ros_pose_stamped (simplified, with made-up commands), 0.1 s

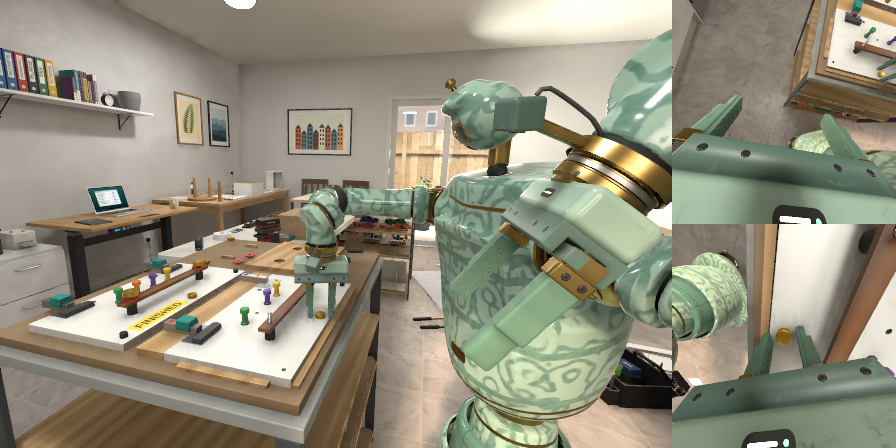R 460 -49 50, 0 0 -100, 100 -3 0, 33. L 369 372 254, 54 -22 -81, -38 -92 -1, 110. Base. Camera 520 610 376, -13 -97 -20, -99 13 2
right_pose: {position: {x: 0.4596, y: -0.0486, z: 0.0498}, orientation: {x: -0.718, y: -0.696, z: 0.000, w: 0.001}}
right_gripper: {position: 0.0332}
left_pose: {position: {x: 0.3694, y: 0.3721, z: 0.2538}, orientation: {x: 0.933, y: -0.186, z: 0.303, w: 0.056}}
left_gripper: {position: 0.1100}
base: {forward: 0.0000, left: 0.0000, turn_left: 0.000}

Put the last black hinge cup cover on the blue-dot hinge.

right_pose: {position: {x: 0.4582, y: -0.0508, z: 0.0633}, orientation: {x: -0.730, y: -0.684, z: 0.000, w: 0.001}}
left_pose: {position: {x: 0.3695, y: 0.3719, z: 0.2537}, orientation: {x: 0.933, y: -0.186, z: 0.302, w: 0.056}}
base: {forward: 0.0001, left: 0.0001, turn_left: 0.000}
